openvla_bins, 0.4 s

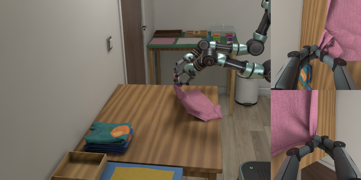R 274 -110 1994, -66 74 10, -75 -64 -18, 0, tips 0 -1 142, 12 2 143, -12 12 147. L 231 -43 1690, -58 51 63, 75 64 18, 0, tips 0 7 146, 12 -3 147, -12 -5 146. Base. Camera 861, -7 -92 -39

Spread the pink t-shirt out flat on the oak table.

128 128 128 128 128 128 0 128 128 128 128 128 128 128 128 128 128 128 128 128 128 128 1 128 128 128 128 128 128 128 128 128 201 129 128
